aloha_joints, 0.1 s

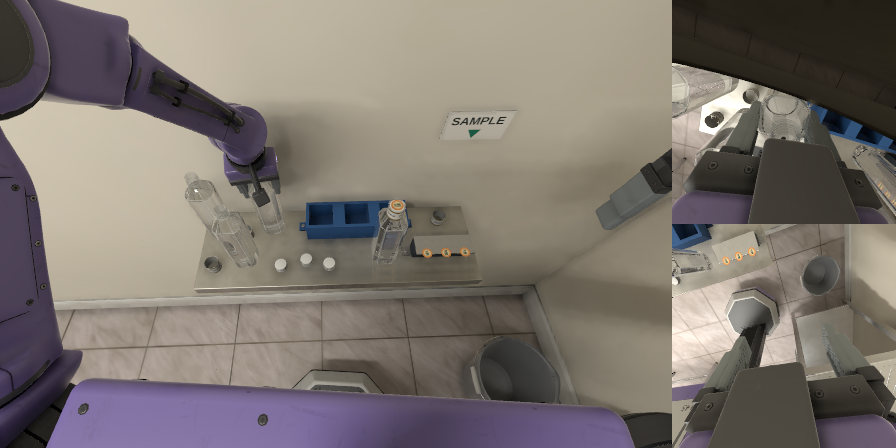R joints 146 89 70 125 7 -164 115, 333 -364 401, 0 0 -100, 0 -100 0, 94. L joints 140 -1 10 105 -17 -30 50, 533 190 165, 21 5 -98, 23 -97 0, 57. Torso joints 784. Base. Head 3 59. Camera 119 3 705, 52 3 -85, 5 -100 0
[2.446, -0.010, 0.180, 1.836, -0.302, -0.525, 0.873, 0.60, 2.551, 1.549, 1.215, 2.174, 0.124, -2.857, 2.015, 1.00, 0.784, 0.000, 0.000, 0.000, 0.051, 1.021]

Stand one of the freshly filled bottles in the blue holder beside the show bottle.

[2.541, 0.017, 0.226, 1.847, -0.277, -0.634, 0.905, 0.54, 2.556, 1.554, 1.215, 2.178, 0.142, -2.873, 2.032, 1.00, 0.784, 0.000, 0.000, 0.000, 0.049, 1.021]
